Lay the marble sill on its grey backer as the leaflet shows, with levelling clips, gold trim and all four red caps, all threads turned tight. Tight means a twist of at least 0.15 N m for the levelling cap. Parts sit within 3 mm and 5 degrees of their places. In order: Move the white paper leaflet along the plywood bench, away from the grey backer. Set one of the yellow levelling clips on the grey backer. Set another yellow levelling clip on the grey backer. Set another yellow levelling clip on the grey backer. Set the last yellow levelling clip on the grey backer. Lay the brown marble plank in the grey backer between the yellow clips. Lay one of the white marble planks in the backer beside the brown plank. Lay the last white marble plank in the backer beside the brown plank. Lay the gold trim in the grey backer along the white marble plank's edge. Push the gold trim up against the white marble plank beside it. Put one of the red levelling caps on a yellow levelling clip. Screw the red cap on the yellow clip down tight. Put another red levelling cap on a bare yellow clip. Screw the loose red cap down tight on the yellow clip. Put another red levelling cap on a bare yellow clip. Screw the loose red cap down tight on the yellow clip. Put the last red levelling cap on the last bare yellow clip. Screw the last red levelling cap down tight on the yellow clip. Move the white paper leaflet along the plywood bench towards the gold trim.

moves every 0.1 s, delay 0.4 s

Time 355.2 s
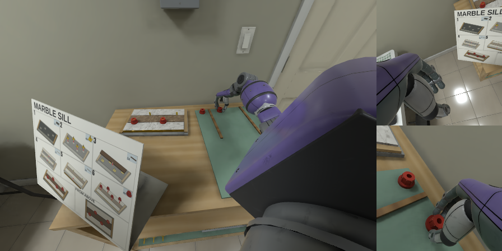C543 R547606406501600500438500578026t515525624i524565626m506567625r490540566e571568316 L368505241515591461532458415030t515476625i523431625m506431625r490460566e410492199 E451541

Rm500495500
Rt501513497i499493498m500496498r500500499
Rt502526492i498487496m499492496r500500497
Rt501523493i498489497m499494496
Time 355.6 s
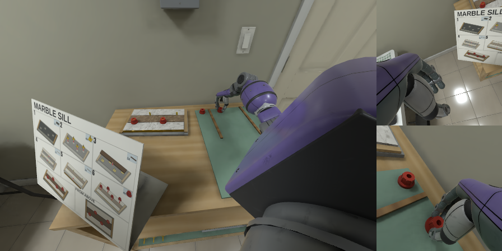C543 R547606406501600500438500578019t515527625i524560626m506562625r490540566e571568316 L368505241515591461532458415030t515476625i523431625m506431625r490460566e410492199 E451541

R500500500t502522493i498489496m500492496r500500497
R501497500t502522493i497488496m500490496r500500497
R501492501500500501500t503522493
R501485501r500501497
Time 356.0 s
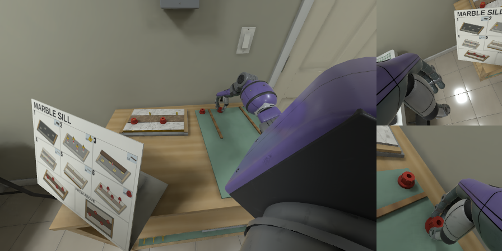C543 R547606406501600500438500578016t515528624i524558625m506561625r490540565e571568316 L368505241515591461532458415030t515476625i523431625m506431625r490460566e410492199 E451541

R500480500i498487495r500501497
R500477500
R500477500r500501498
R500486500
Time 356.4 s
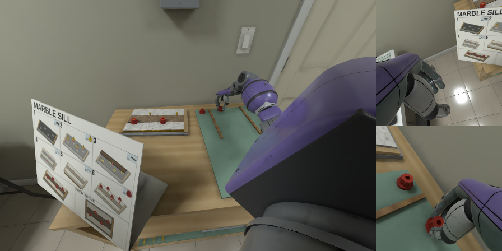C543 R547603406500600500438500578015t515529624i524558626m506561625r490540560e571567317 L368505241515591461532458415030t515476625i523431625m506431625r490460566e410492199 E451541

hold
Ri496488495r500501499
R500500500
R497499499500499500500
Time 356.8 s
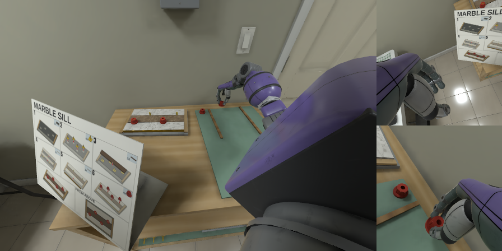C543 R547594406500600500438500578015t515529624i525557626m506561625r490542557e573564318 L368505241515591461532458415030t515476625i523431625m506431625r490460566e410492199 E451541

R484498496500492500500
R469496493500484500500
R456495489500478500500t504523492i497487495m500490495
R446494486500474500500
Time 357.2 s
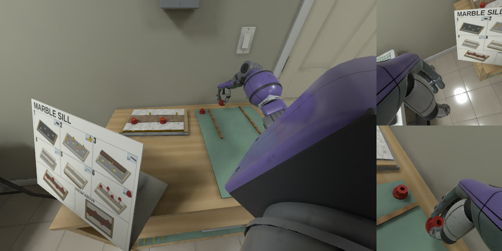C543 R547594406500600500438500578015t515529624i524558626m506561625r490543556e573563318 L368505241515591461532458415030t515476625i523431625m506431625r490460566e410492199 E451541

R442493485500471500500t504524491i497486494
R441493485500470500500t503528490i497484494m499489495
R443493486499472501500t503530488i497483493m499487494
R441493485499471501500t503531487i497482492
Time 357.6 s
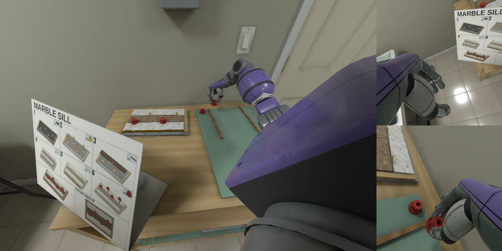C543 R532592402500600500420500560015t515529624i523558626m506561625r490543556e569563320 L368505241515591461532458415030t515476625i523431625m506431625r490460566e410492199 E451541

R444493486500472500500
R445494486500472500500
R455494488500477501500
R464495491500483501500
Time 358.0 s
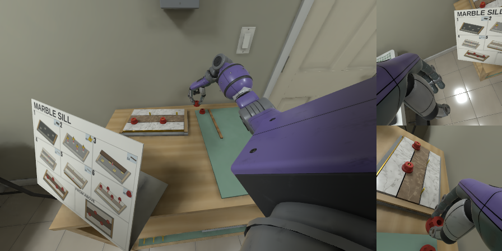C543 R507589395500600500402500521015t516529624i523558626m506561625r490543556e556560326 L368505241515591461532458415030t515476625i523431625m506431625r490460566e410492199 E451541

R481497495500491500500
hold
R500500500
hold
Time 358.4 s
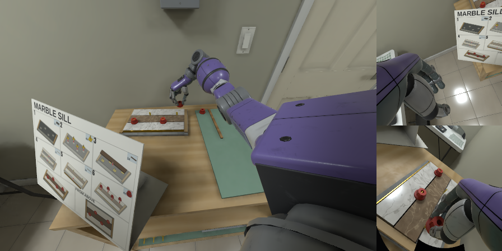C543 R486586389500600500401500483014t515530624i523558626m506561625r490543556e537554330 L368505241515591461532458415030t515476625i523431625m506431625r490460566e410492199 E451541

hold
hold
R501513501
R501525502501500500500
R501527502
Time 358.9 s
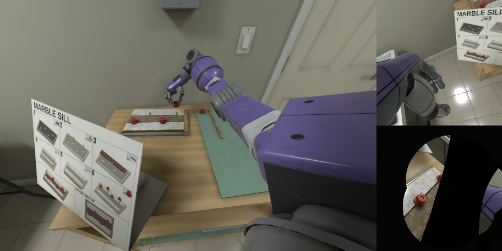C543 R483586388500600500402500478014t515530624i523558626m506561625r490543556e532551331 L368505241515591461532458415030t515476625i523431625m506431625r490460566e410492199 E451541

R500520501
R500515500
R500511500
hold
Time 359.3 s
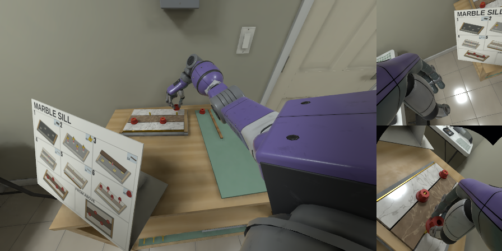C543 R483593389500600500402500478014t515530624i523558626m506561625r490543556e532553330 L368505241515591461532458415030t515476625i523431625m506431625r490460566e410492199 E451541

R500502500
hold
hold
R502502502500511500500t503528489i497483493m500489495
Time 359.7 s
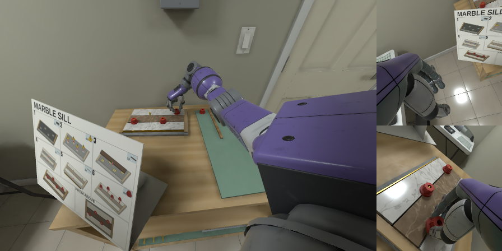C543 R483598389500600500402500478014t515530624i523558625m506561625r490543556e531555330 L368505241515591461532458415030t515476625i523431625m506431625r490460566e410492199 E451541

R503502503499525500500t502524492i497485494m500491496
R503503502500537499500t502521493i498487494m500492496
R502503502500546499500t502517495i498488495m500493497
R502503501500551500500t502516495
R502503501500553500500t503515496i497489496m500494498e514525483
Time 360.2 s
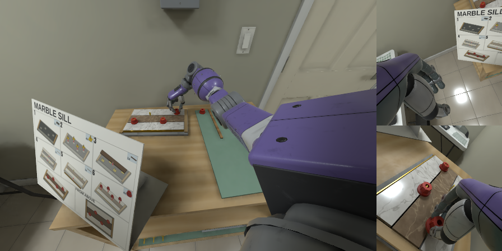C543 R483598389500600500401500490014t515530624i524557625m506561625r490543556e533557329 L368505241515591461532458415030t515476625i523431625m506431625r490460566e410492199 E451541

R502503501500553500500t503514496
R501503500500554500500t504514496
R501503500500553499500i497490496m500494498
R502503500500554499500t504513496
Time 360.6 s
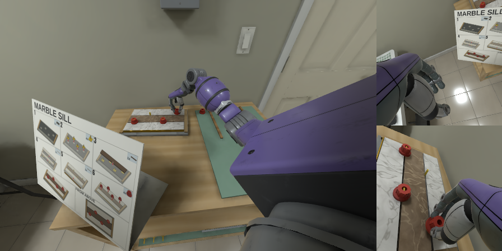C543 R483599390500600500416500554015t514530624i525557625m506562625r490543556e546570323 L368505241515591461532458415030t515476625i523431625m506431625r490460566e410492199 E451541

R502503500500554499500
R501503499500555499500m500495498
R501503499500555499500
R501502499500554499500
